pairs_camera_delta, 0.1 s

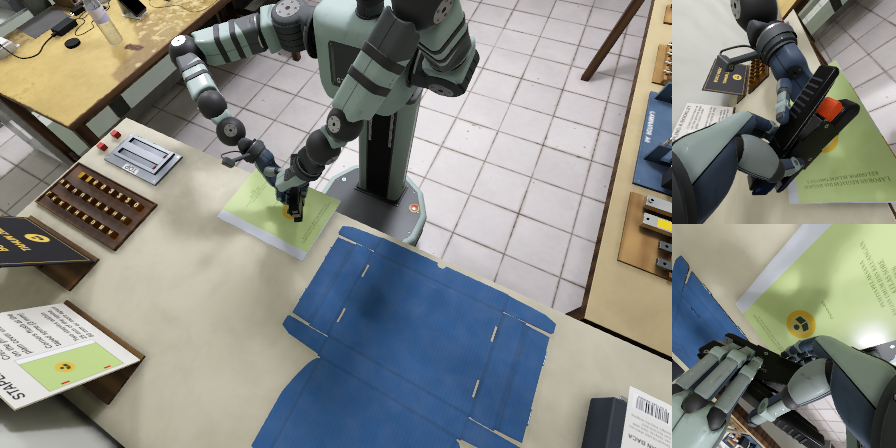R -106 -100 860, 88 39 -27, 3 51 86, 76, tips 12 -10 104, 17 78 106, 3 80 106, -10 81 103. L -98 -72 834, 13 51 85, 99 -2 -14, 19, tips 13 -23 104, 17 -55 105, 4 -55 105, -10 -54 102. Base. Camera 1606, -6 -48 -87

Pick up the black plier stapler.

R: position x=+1 y=+0 z=+1 rotation rx=+0.2 ry=+0.0 rz=+0.0 grip=+5 thumb thumb_x=+1 thumb_y=+1 thumb_z=+0 index index_x=+0 index_y=+12 index_z=-2 middle middle_x=+1 middle_y=+13 middle_z=-2 ring ring_x=+0 ring_y=+10 ring_z=-1 | L: position x=-1 y=-1 z=-1 rotation rx=+0.0 ry=-0.2 rz=+0.0 grip=-14 thumb thumb_x=+2 thumb_y=-29 thumb_z=-12 index index_x=+0 index_y=+15 index_z=-5 middle middle_x=+1 middle_y=+9 middle_z=-4 ring ring_x=+0 ring_y=+5 ring_z=-2 | base forward=+0 left=+0 turn_left=+0.0
